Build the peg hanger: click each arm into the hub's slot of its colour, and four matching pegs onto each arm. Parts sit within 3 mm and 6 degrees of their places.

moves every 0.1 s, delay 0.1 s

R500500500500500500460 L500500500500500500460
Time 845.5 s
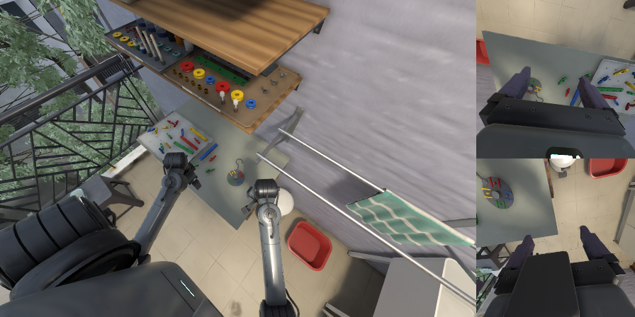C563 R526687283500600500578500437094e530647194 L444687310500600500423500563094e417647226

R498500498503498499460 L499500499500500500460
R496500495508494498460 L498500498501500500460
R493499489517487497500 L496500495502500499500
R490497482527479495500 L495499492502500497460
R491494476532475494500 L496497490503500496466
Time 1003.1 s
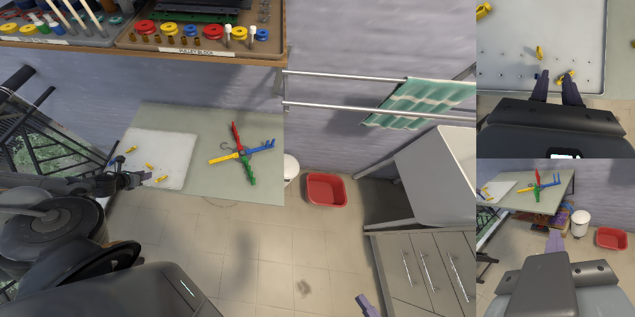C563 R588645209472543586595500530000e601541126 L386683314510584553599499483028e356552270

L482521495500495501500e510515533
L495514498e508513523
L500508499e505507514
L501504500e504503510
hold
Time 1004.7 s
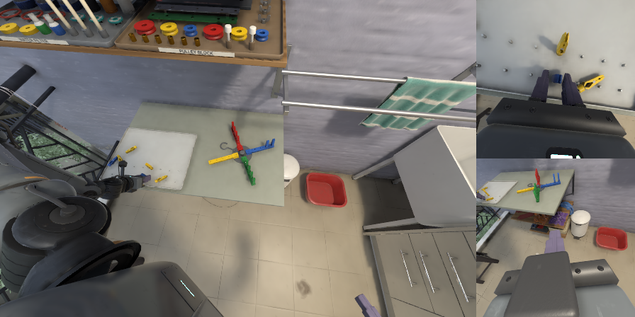C563 R588645209473543586595500530000e600541125 L382696319506585553599500490028e364563291

hold
hold
hold
L500500500500500500472
hold
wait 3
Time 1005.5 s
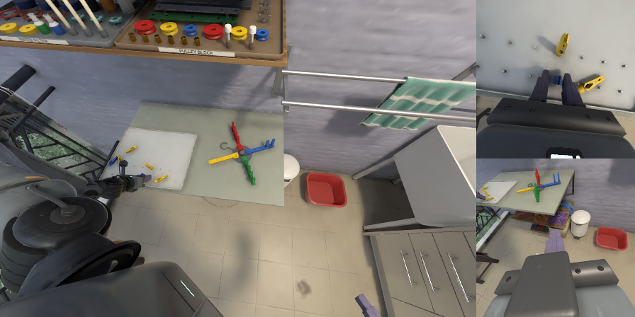C563 R588645209473543586595500530000e600541125 L382696319505585553599500490017e364563291

hold
L500498500
L500491500e499492497
L500481500e498481494
L504464501499501500500
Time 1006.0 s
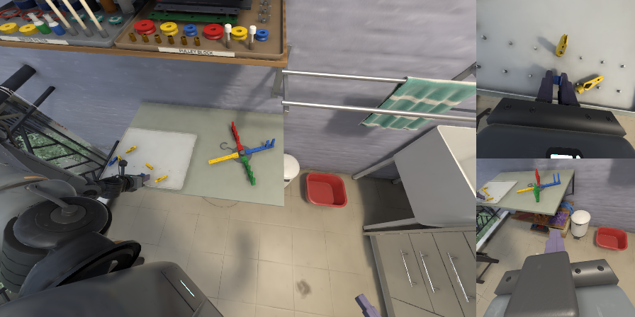C563 R588645209473543586595500530000e600541125 L382692319505585553599500490016e363559289

L512452504499502500500
L534459511499507501500
L557472517498512501500
L569483520497515501500
L570489521497515501500
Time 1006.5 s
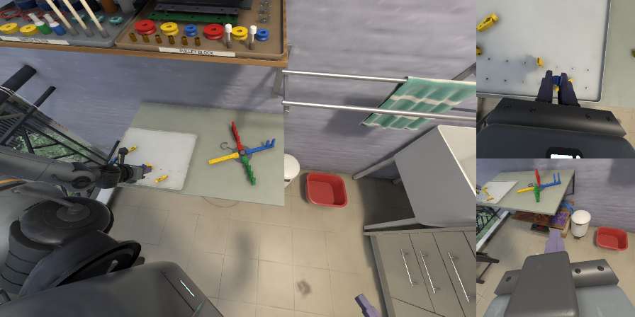C563 R588645209473543586595500530000e600541125 L400674324511586549597501477016e362544282

L570493521497515501500
L570495520498515500500
L570497520498515500500
L570499521498516500500
L570500521499516500500
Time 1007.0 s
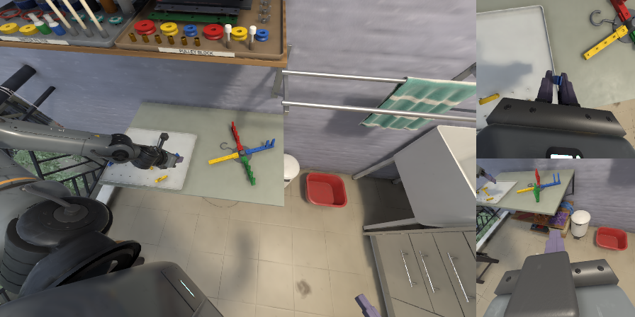C563 R588645209473543586595500530000e600541125 L439671336523588541586501449016e368560296

L570501520499515500500
L570502520500515500500
L570503520500515499500e541540531
L570505520500515499500e546534530
L570506521501515499500
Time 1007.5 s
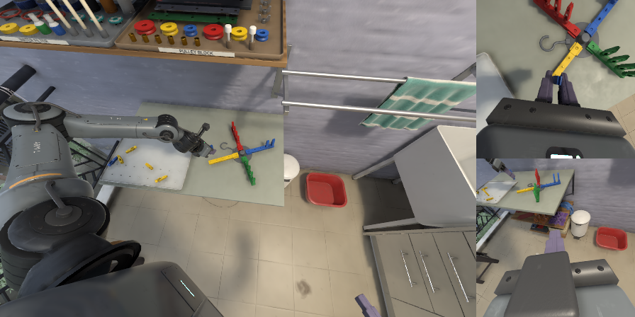C563 R588645209473543586595500530000e600541125 L482672348536588530566499425016e388583314

L570508520501516498500
L569509519501515498500
L569511519502515498500
L567514519502514497500
L559517517502513497500
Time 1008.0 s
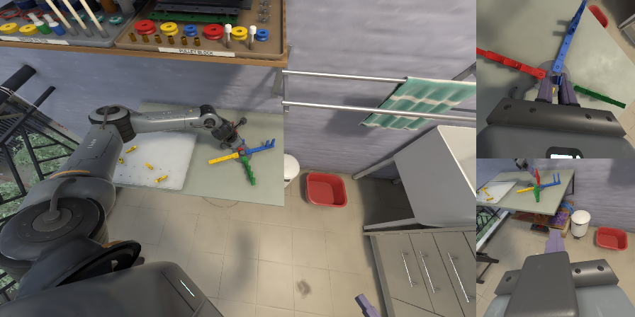C563 R588645209473543586595500530000e600541125 L520678359546586520541499409016e420597323

L548520514502511498500
L531522510501507499500
L517522506501503499500
L505517503
L500511501
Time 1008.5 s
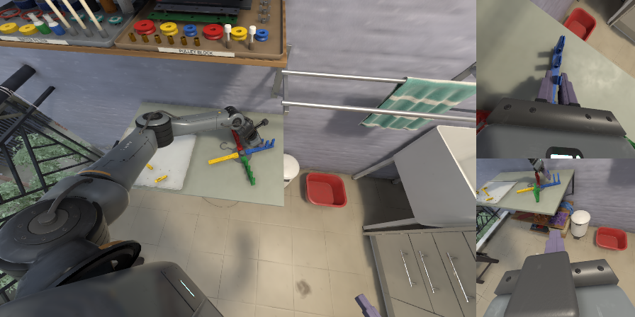C563 R588645209473543586595500530000e600541125 L536688364550585515530500405016e438602322

hold
hold
hold
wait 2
L499502499
L499504499500501499500
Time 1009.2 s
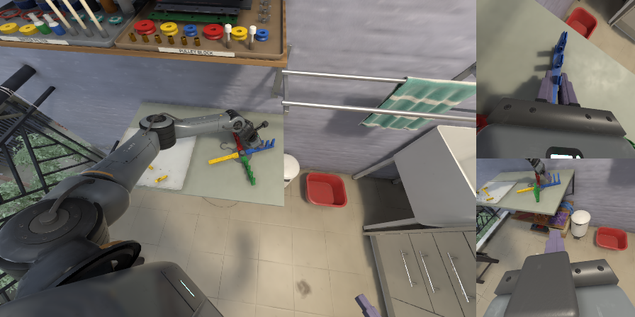C563 R588645209473543586595500530000e600541125 L536690364550585516530500405016e438603322

L499505499
L500505500
L501504500
L500504500
hold
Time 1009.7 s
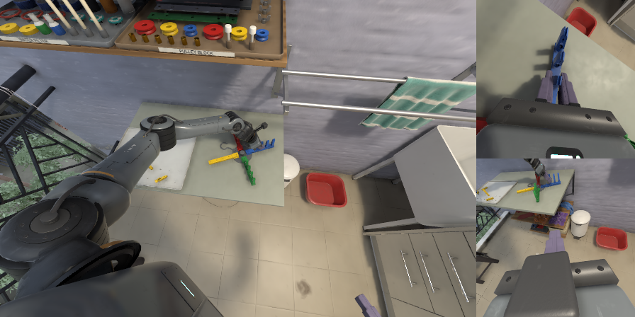C563 R588645209473543586595500530000e600541125 L536693363551585515529500404016e439604321

hold
L500500500
hold
L500501500
L500506500
L499512499
L498515499
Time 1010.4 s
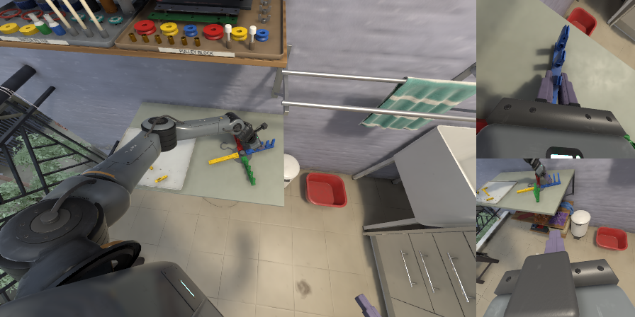C563 R588645209473543586595500530000e601541125 L536694364552584515529499404016e439605321

L497518498
hold
L498516499
L498510499
L499504499
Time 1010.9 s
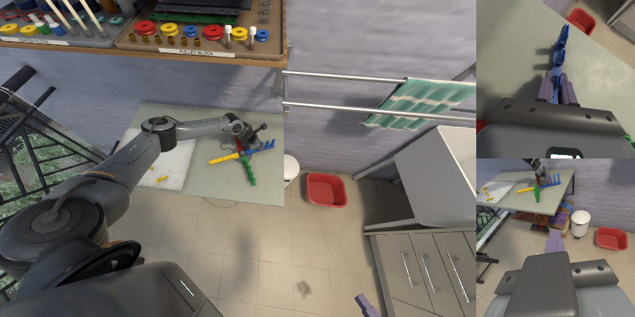C563 R588645209473543586595500530000e600541125 L536693364552584515529500404016e439605321

L499503499
hold
hold
L500500499
hold
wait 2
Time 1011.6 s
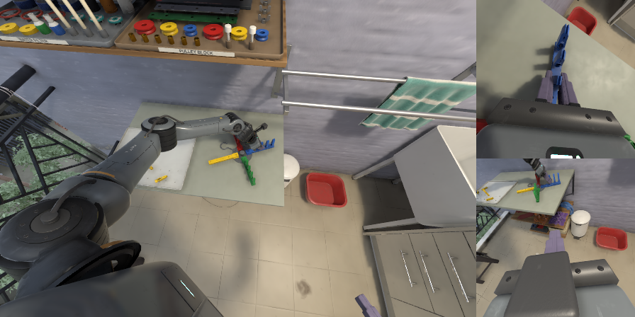C563 R588645209473543586595500530000e600541126 L536693363551585515529500404016e439605321

L500500500500500500512
hold
hold
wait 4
L496495499
L492487498
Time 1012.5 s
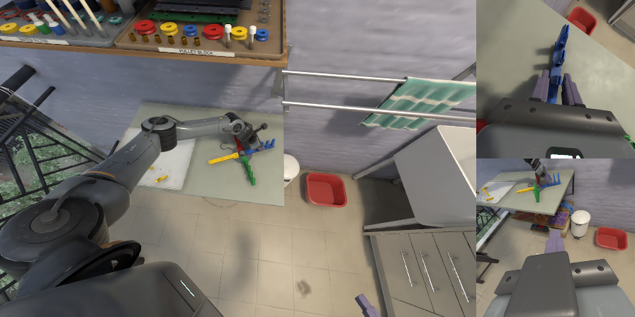C563 R588645209473543586595500530000e600541125 L536693363551585515529500404028e438604321

L484471497499499500500
L476457495498499501500
L458459496496498503500
L439471496493496505500
L428482499490495506500
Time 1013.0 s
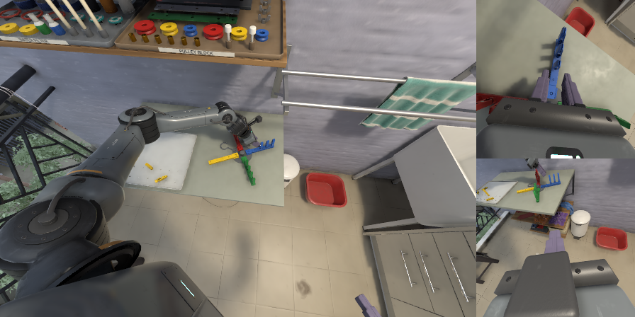C563 R588645209473543586595500530000e600541125 L520676361548587514532497405028e418594324

L426489503489494506500
L426492507490494507500
L426494509490494508500
L426495511490494508500
L426496512490494508500
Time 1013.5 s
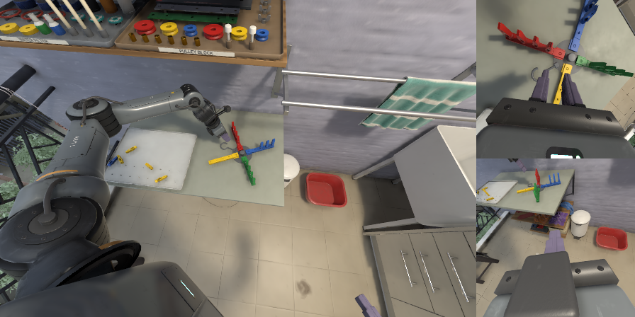C563 R588645209473543586595500530000e600541126 L476670365534594501545484412028e398584319

L425497511491493508500
L425498508491493508500
L425500505491493509500
L426500502492493510500
L426500498492493510500
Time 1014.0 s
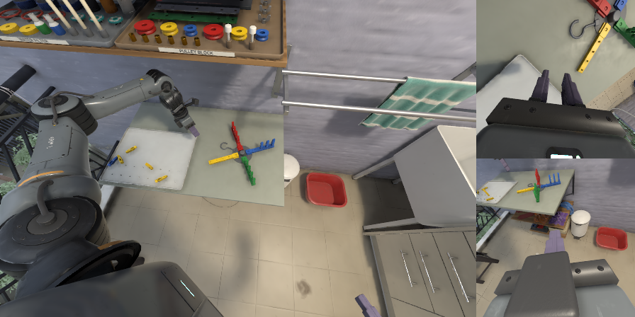C563 R588645209473543586595500530000e600541125 L439669369522597489558478421028e389578315

L425500493492493510500
L426501487492493510500
L427502483493494510500
L428503480494494510500
L429503477494493511500e488491493
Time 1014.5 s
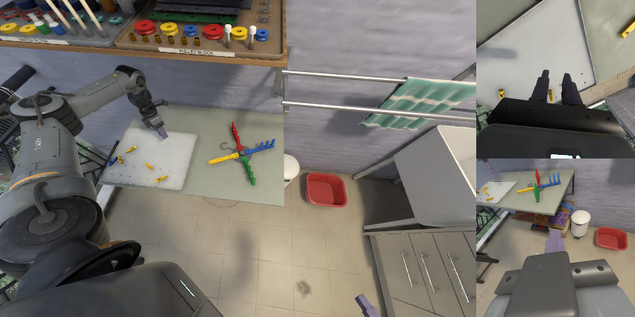C563 R588645209473543586595500530000e600541125 L394669361505597476572480434028e382575311

L430504475494493511500e490492494
L431505475494493510500
L429507474494494511500
L430508475495494512500
L437508481496494511500
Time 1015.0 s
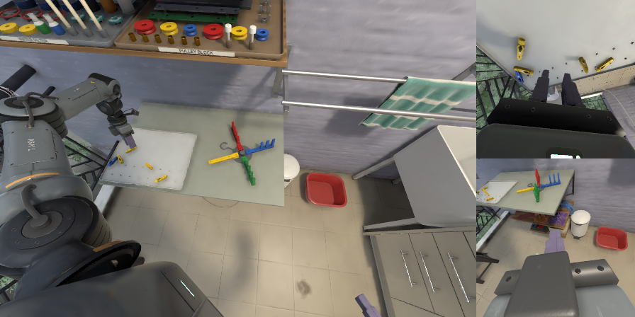C563 R588645209473543586595500530000e600541126 L355672347489593465583490446028e380575309

L446509485496495509500
L460509491497497506500e525526514
L473508495498498505500
L481506499499499504500
L484507499500499503500
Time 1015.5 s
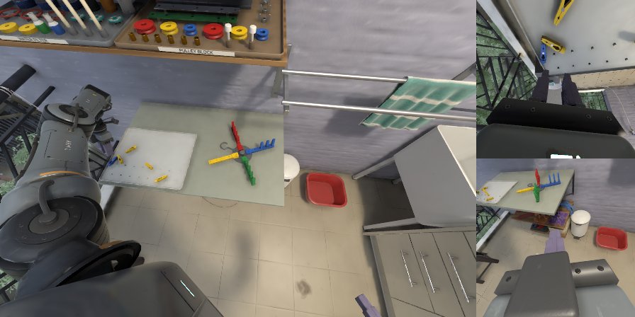C563 R588644209473543586595500530000e600541126 L335676342481590460587497452028e391589314

L483511500500499503500
L481517499499499503500
L488524499499499502500
L495528499
L500523500
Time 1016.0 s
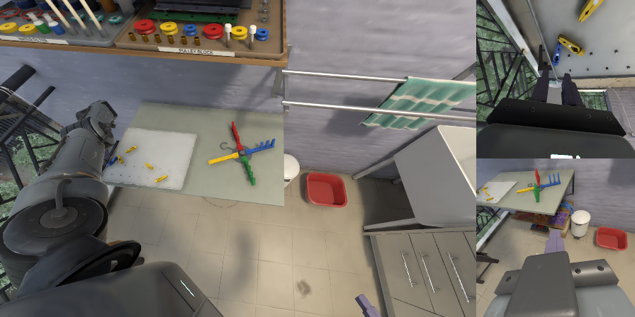C563 R588644209473543586595500530000e600541126 L328686341478588458589499454028e393599311

L500514500
L500506501
hold
hold
hold
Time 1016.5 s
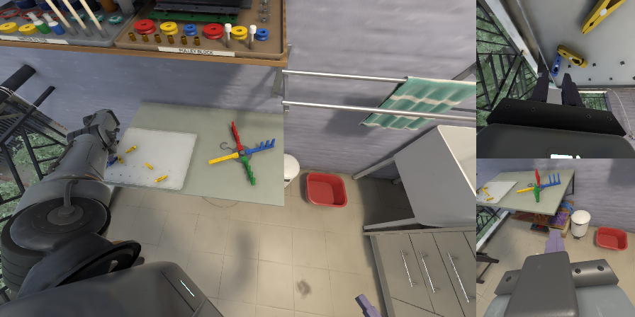C563 R588644209473543586595500530000e600541126 L328690341478588458588500453028e393601310

hold
L496502497507500497500e485476501
L495504494513500493500e464449495
L496504496518500490500
L499505499521500489500
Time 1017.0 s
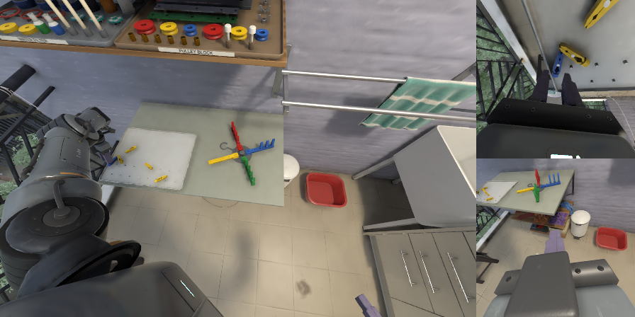C563 R588644209472543586595500530000e600541125 L326692339486596474589500453028e379584306

L500505500521500489500
L501508498516500491500
L500511496511500494500
L501510497
L500506497
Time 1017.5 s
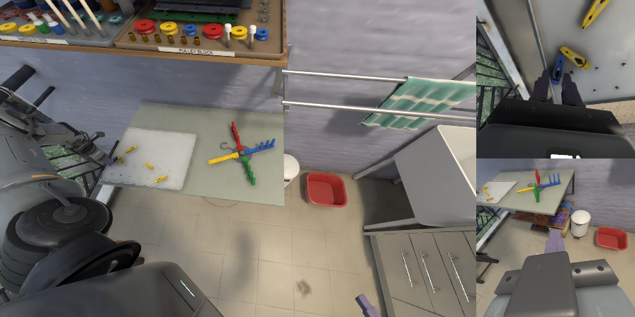C563 R588644209473543586595500530000e600541126 L326696339499600499589500454028e370573299

L500502499500500499500
hold
L499500499500500500500
L500501500
L500500500500500500497
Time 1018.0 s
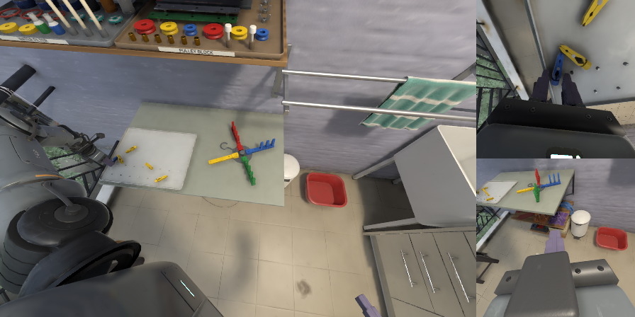C563 R588644209473543586595500530000e600541126 L326697339500600500589500453028e370573299

L500500500
hold
hold
hold
L500500500500500500497
hold
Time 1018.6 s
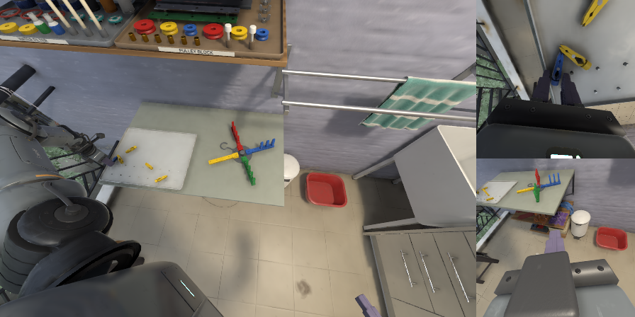C563 R588644209473543586595500530000e600541126 L326697339500600500589500453022e370573299

L500500500500500500497
hold
L500500500500500500497
hold
L500500500500500500497
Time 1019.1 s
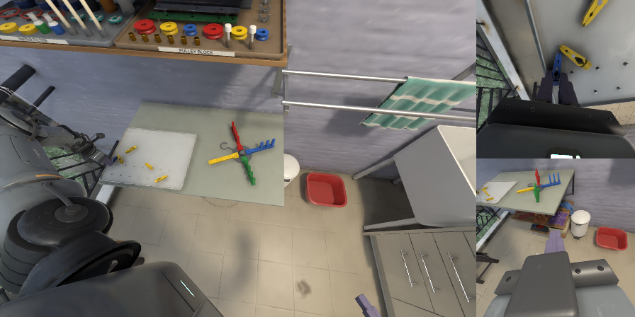C563 R588644209473543586595500530000e600541126 L326697339500600500589500453016e370573299

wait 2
L500499500
L500494500
L502489499
L509486493
L518487486
